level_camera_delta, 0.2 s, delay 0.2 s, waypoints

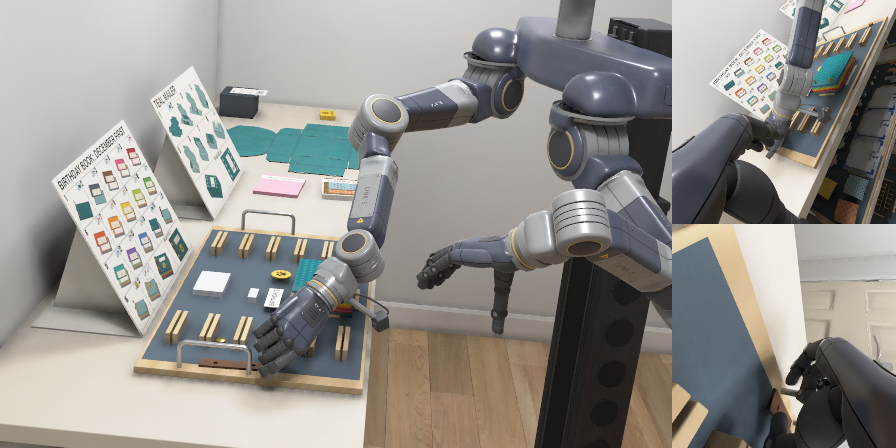R -66 741 1388, -70 71 9, -12 0 -99, 18, tips 16 24 106, 17 70 107, 6 44 74, -9 40 66, -22 40 60. L 226 558 1271, -18 97 18, 70 26 -67, 96, tips 15 12 123, 21 -106 124, 4 -106 125, -13 -107 122, -28 -104 102. Base. Camera 763, 2 34 94, 100 -7 0

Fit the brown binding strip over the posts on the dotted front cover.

R498510500499501499499t500501499i500500500m500500500r500500500l501500500 L499500501 B500500500
